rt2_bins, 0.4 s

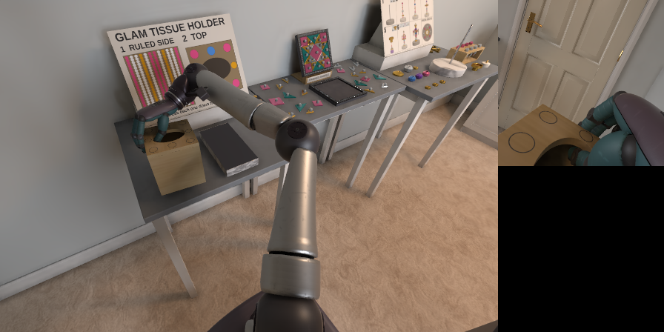R 576 66 146, -30 45 -84, 3 89 46, 0, tips 16 41 123, 20 59 125, 5 55 125, -13 52 121, -27 53 109. Base. Camera 12 109 578, 59 -38 -71, -54 -84 0

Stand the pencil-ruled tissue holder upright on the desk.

0 130 126 123 124 121 128 255 127 127 129 128 128 128 128 128 128 128 128 128 128 128 128 128 128 128
